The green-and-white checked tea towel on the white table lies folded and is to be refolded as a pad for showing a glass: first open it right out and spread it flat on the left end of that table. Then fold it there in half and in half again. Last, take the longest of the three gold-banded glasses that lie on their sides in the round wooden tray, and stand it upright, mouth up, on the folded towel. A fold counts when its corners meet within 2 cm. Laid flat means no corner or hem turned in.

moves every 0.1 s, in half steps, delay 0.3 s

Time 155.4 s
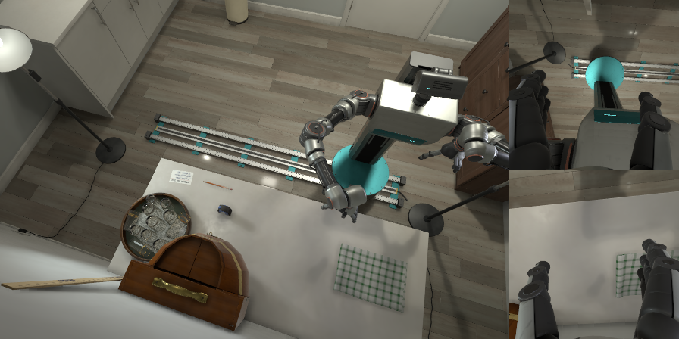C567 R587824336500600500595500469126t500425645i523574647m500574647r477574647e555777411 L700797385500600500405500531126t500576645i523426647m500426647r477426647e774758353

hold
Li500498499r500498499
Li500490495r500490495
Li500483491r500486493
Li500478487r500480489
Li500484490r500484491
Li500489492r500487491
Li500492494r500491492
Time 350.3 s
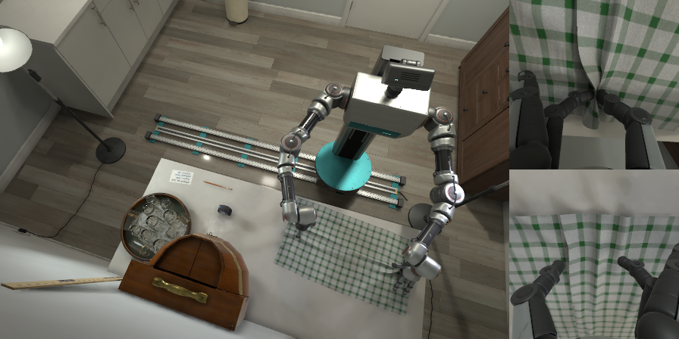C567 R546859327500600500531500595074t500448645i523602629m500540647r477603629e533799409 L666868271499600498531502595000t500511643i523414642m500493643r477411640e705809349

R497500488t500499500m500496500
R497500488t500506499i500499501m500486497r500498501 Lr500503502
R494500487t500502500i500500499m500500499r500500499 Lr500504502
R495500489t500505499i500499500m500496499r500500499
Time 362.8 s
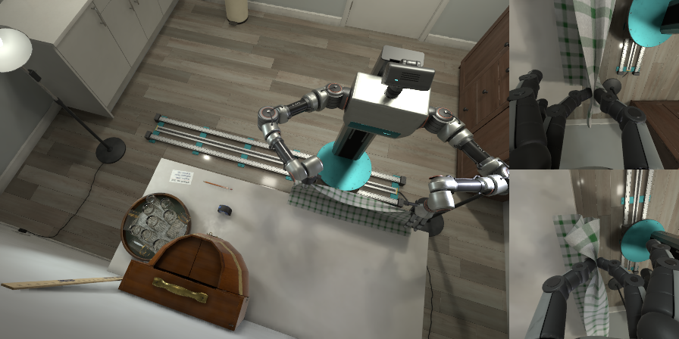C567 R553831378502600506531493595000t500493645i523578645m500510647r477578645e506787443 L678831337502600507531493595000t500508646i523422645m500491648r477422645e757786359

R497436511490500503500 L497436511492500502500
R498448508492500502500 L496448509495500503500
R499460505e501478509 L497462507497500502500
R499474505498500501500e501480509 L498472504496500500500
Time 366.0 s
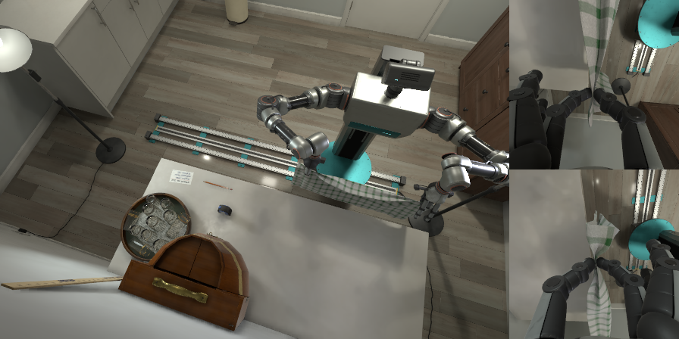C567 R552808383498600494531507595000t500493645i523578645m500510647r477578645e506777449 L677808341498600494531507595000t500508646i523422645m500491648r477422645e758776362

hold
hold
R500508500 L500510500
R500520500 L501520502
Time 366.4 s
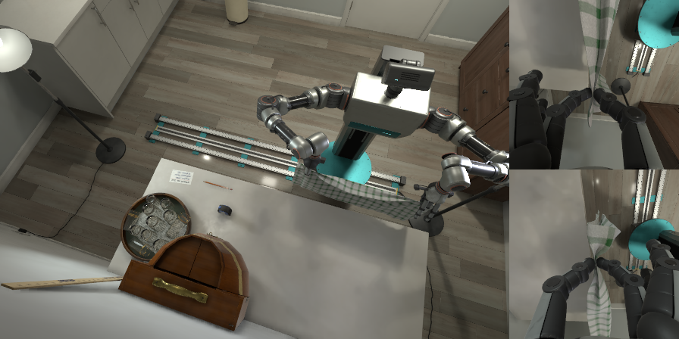C567 R552808383498600494531507595000t500493645i523578645m500510647r477578645e506777449 L677808341498600494531507595000t500508646i523422645m500491648r477422645e758776362

R498532501502500499500 L503530501503500501500
R498540501 L503540501504500500500
R501552502503500498500 L503552501503500498500
R502560503504500500500 L503560501503500498500
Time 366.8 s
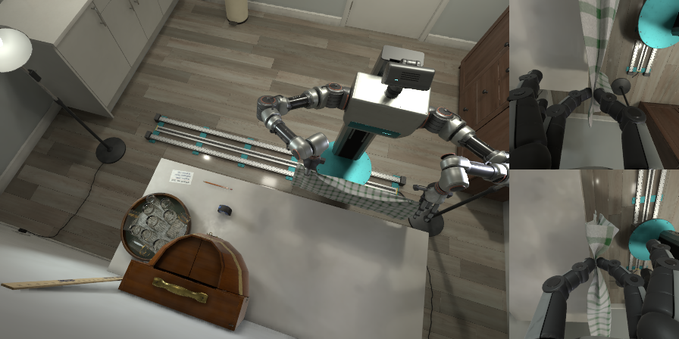C567 R552810383498600494531506595000t500493645i523578645m500510647r477578645e506778449 L677810342498600493531507595000t500508646i523422645m500491648r477422645e758777362

R499564503504500500500 L504564502504500500500
R498564501505500497500 L504564502504500500500
R499562494505500497500 L503562493506500499500
R497556483506500499500 L499556482506500499500e494522494
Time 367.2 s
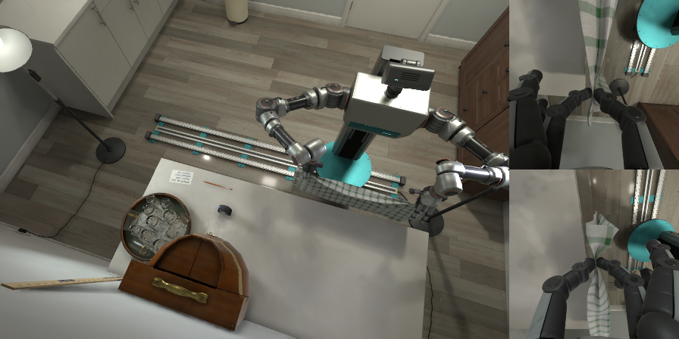C567 R552821383499600496531504595000t500493645i523578645m500510647r477578645e504783449 L677821342499600497531503595000t500508646i523422645m500491648r477422645e760782361

R493538462508500498500 L492538460508500498500e478510487
R487518445510500497500 L489520443510500497500
R487510436510500497500 L487510436510500497500
R487506436510500497500e528496446 L487508436510500497500
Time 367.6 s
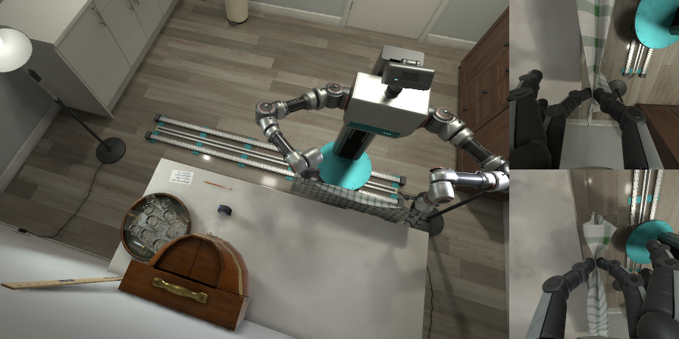C567 R552835381500600502531498595000t500493645i523578645m500510647r477578645e505789446 L678835339500600502531498595000t500508646i523422645m500491648r477422645e759789360

R487506436508500498500e531494446 L488506437508500498500
R487510436508500498500 L486510438507500496500
R487518440 L487518440505500497500
R486526443 L486526443
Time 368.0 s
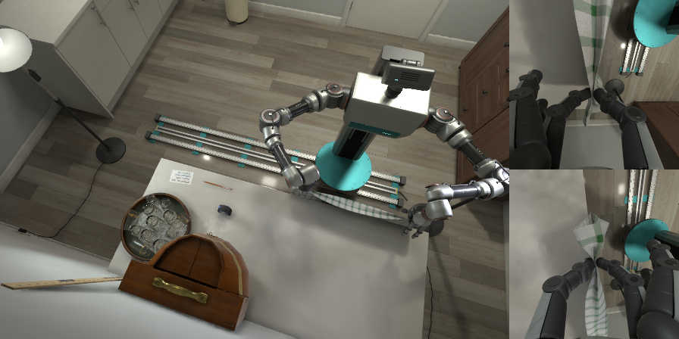C567 R549838369503600509531490594000t500493645i523578645m500510647r477578645e509789437 L675838327503600510531490595000t500508646i523422645m500491648r477422645e752790356

R488532446 L488532446
R489534448 L489534448
R489538448 L489538448
R489538448500500500500 L488538449e463510492
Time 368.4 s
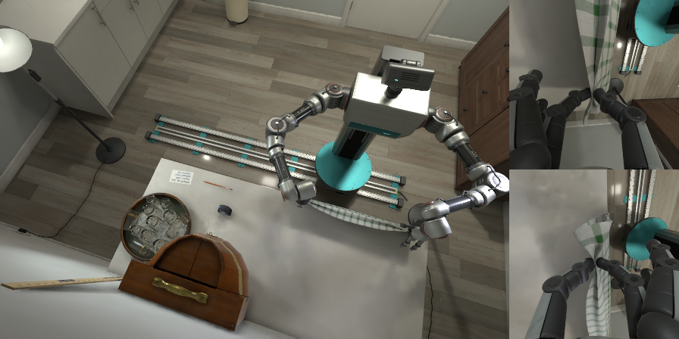C567 R546842355505599514531486594000t500493645i523578645m500510647r477578645e516790426 L672842314504599515531485594000t500508646i523422645m500491648r477422645e742792352

R489536448 L489538448
R488536449 L489536448
R488536449497500502500 L488536449496500500500
R487536447493500504500 L487536447494500501500
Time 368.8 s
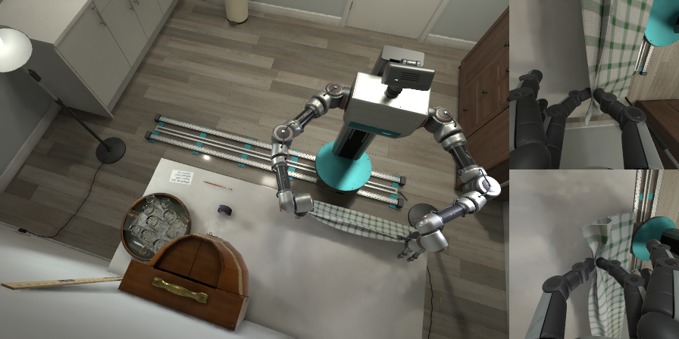C567 R544851342505599514531485594000t500493645i523578645m500510647r477578645e526795414 L670851301504599514531485594000t500508646i523422645m500491648r477422645e730796349

R487534447490500503500 L487534447492500502500
R487532447489500505500 L487532447488500503500
R488528453489500505500 L488528453488500503500
R491520461490500503500 L489522462490500503500
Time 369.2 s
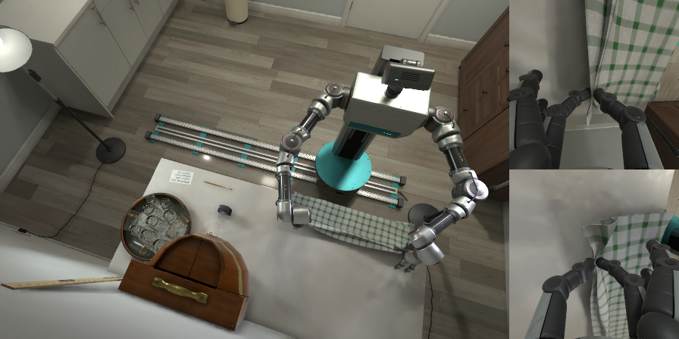C567 R542858332504599512531487594000t500493645i523578645m500510647r477578645e534798408 L668858291504599513531487594000t500508646i523422645m500491648r477422645e722799348

R492516472493500504500 L491516473492500502500
R495512480495500503500 L494510483
R498506489 L498506489
hold
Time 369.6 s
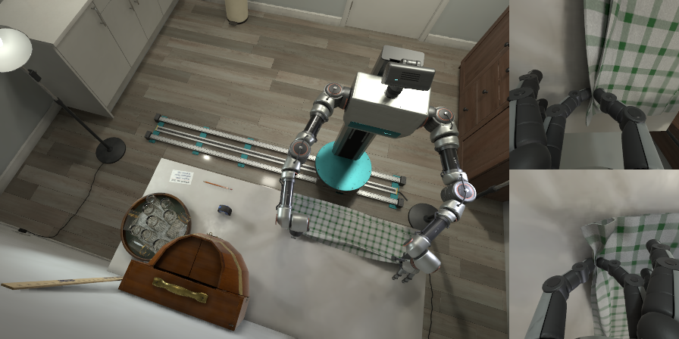C567 R539864321502600505531495595000t500493645i523578645m500510647r477578645e545802401 L665864280501600505531494595000t500508646i523422645m500491648r477422645e711803348

hold
L500498500498500501500
hold
hold
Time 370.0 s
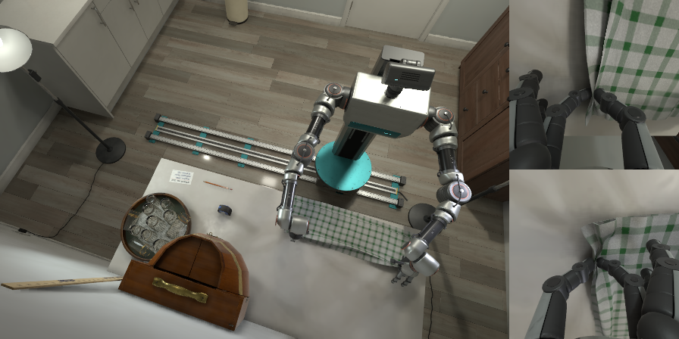C567 R538866319501600503531496595000t500493645i523578645m500510647r477578645e547802400 L664866278501600504531496595000t500508646i523422645m500491648r477422645e709804348

hold
Rt500527483
Rt500517489i500504498m500469481r500504498 Lt500481489i500495497m500531480r500496498
Rt500491499i500514492m500499496r500514492 Lt500508498i500487493m500500495r500487492
Rt500469501i500520488m500527500r500520488 Lt500531500i500483490m500472499r500483490
Rt500468501i500517489m500535500r500517489 Lt500532500m500465499
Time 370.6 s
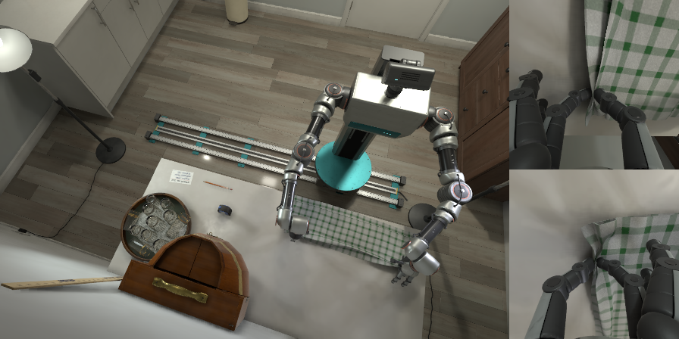C567 R538865319501600503531497595000t500493645i523578645m500510647r477578645e546802400 L664865278501600503531497595000t500508646i523422645m500491648r477422645e710804348

Rt500468500i500512491m500535501r500512491 Lt500531500i500487491m500465501r500488491
Ri500508494m500517499r500508494 Lt500519499i500490492m500483500r500490492
Rt500489499 Lt500510499
hold
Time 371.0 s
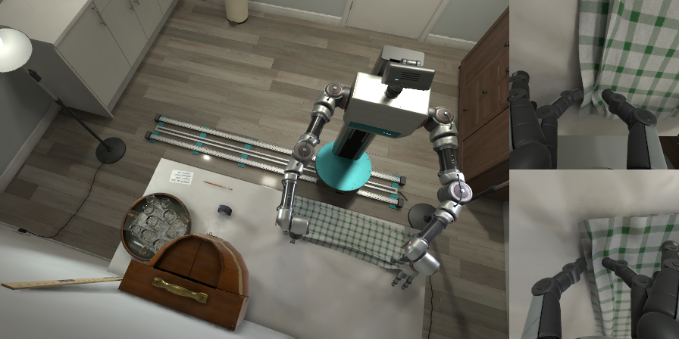C567 R538865319501600503531497595035t500474646i523595635m500527647r477595635e546802400 L664865278501600503531497595035t500526646i523407637m500474647r477407637e710804348

Rt500499500
hold
hold
R499488498t500495500m500504500 L499488498t500505500m500496500
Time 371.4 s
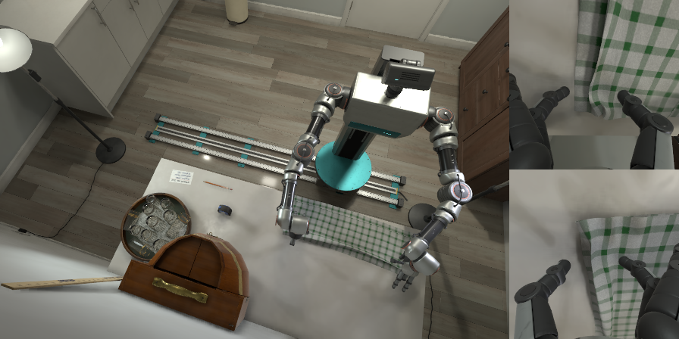C567 R538865319501600503531497595070t500456645i523603629m500543646r477603629e546802400 L664865278501600503531497595070t500544645i523398630m500457647r477398629e710804348

R499474498t500490500m500510500 L498474497t500510500m500490500
R501458502t500484500m500515500 L500458500t500516500m500485500
R504452507t500484500m500518500 L502452503t500515500m500484500e513470499
R512462523t500479499m500518500 L507462512492500502500t500514500
R519480542498500501500t500482500m500517500 L512480523486500504500m500494499
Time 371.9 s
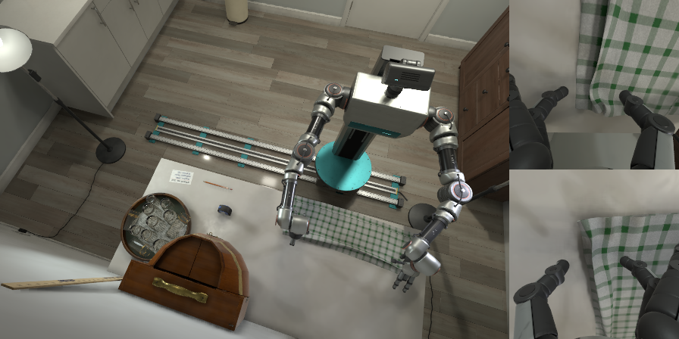C567 R538862319501600503531497595081t500450645i523603629m500549647r477603629e546800400 L664862277501600503531496595081t500550645i523398629m500451647r477398629e710801348

R523490554t500486500 L514490531484500505500
R524494555499500498500t500493500 L515496533485500507500t500502500
R523498554499500498500t500497499 L515498533485500507500t500500499
R525498553 L515498533485500507500
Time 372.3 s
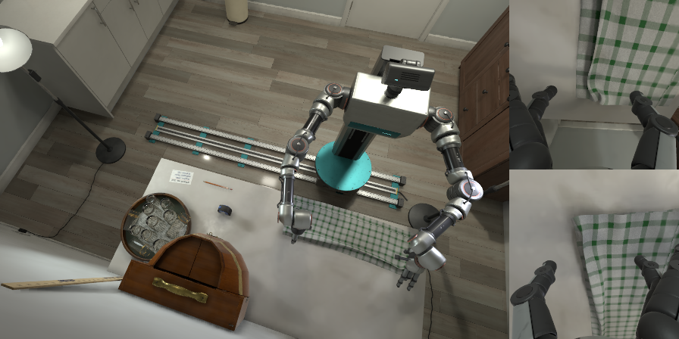C567 R541855324500600502531498595120t500432645i523603629m500569647r477603629e537796405 L665855280500600498531502595108t500563645i523398629m500438647r477398629e720798348

R526498554500500500500 L515498533485500507500
R525498553t500499500 L515498533487500506500
R519500542499500498500 L512498528489500505500
R513500529 L509500518492500502500
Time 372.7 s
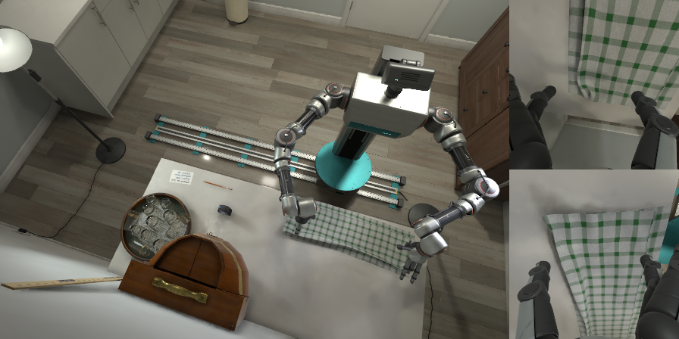C567 R547854337500600501532499595126t500425645i523603629m500574647r477603629e523795418 L669854288495598484531517594109t500564645i523398629m500437646r477398629e741799352

R507500515 L503502510497500502500e514496503
hold
hold
hold
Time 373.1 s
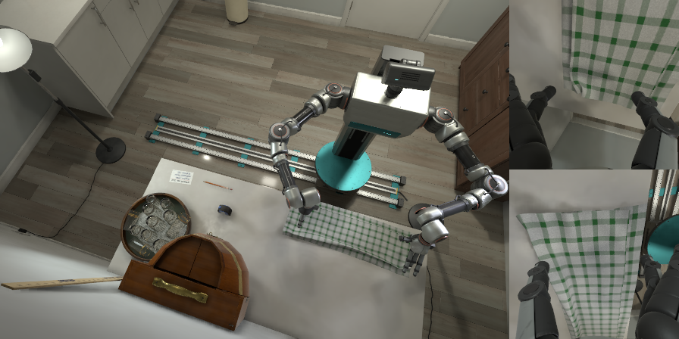C567 R550854346500600500532500595126t500424645i523603629m500574647r477603629e518795422 L671854293492597476530526592110t500565644i523398629m500437646r477398629e748800354

R500504512 L502500499
R504508526 L504504500
R508512537 L507506500
R509514546 L509508499
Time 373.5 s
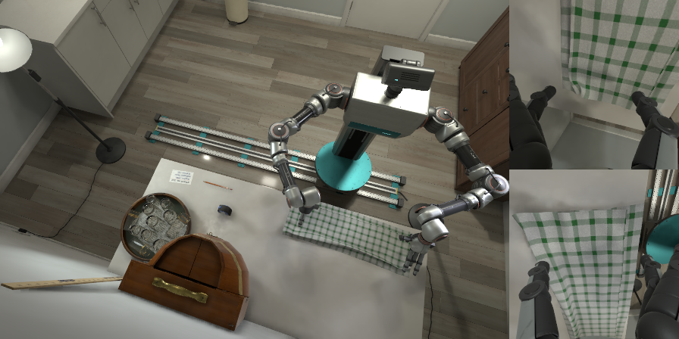C567 R550854346500600500532500595126t500424645i523603629m500574647r477603629e518795423 L671854293492597476530526592110t500565644i523398629m500437646r477398629e748799354

R510516550e478498532 L510508497
R510516550 L508508498
R510516550 L507510500
R511516549 L507512500
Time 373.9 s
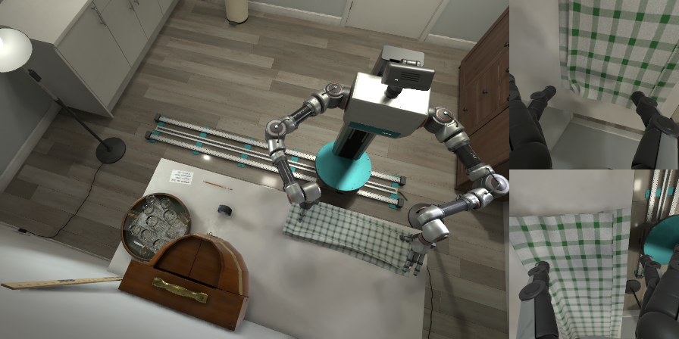C567 R552856353500600500532500595126t500424645i523603629m500574647r477603629e514796428 L673855293492597476530526592110t500565644i523398629m500437646r477398629e749800355

R511524545 L506516499
R507532538 L506522499
R506534525 L504528500
R503532512 L503530501
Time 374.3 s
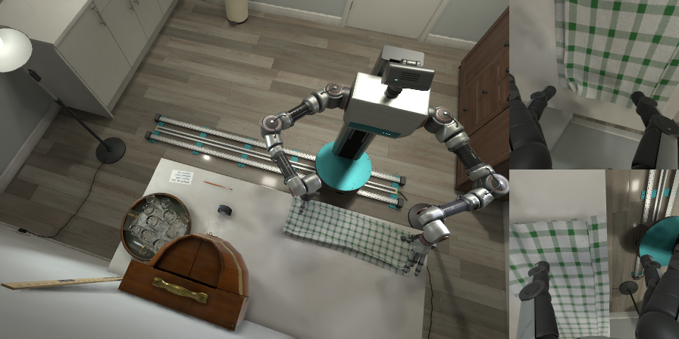C567 R554860366500600499532500595126t500424645i523603629m500574647r477603629e509797436 L674858293492597476530526592110t500565644i523398629m500437646r477398629e750802355

R501528506 L502526499
R502520503 L500518500
R501510502 L500508500
hold
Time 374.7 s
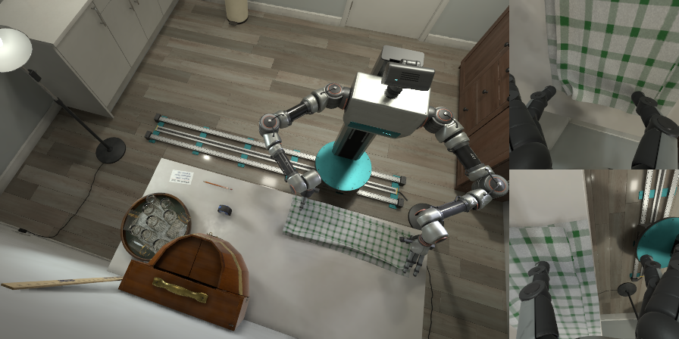C567 R555867371500600500532500595126t500424645i523603629m500574647r477603629e508800438 L675864293492597476530526592110t500565644i523398629m500437646r477398629e751804355

hold
hold
R500500504 L500502504
R503500510 L502500511
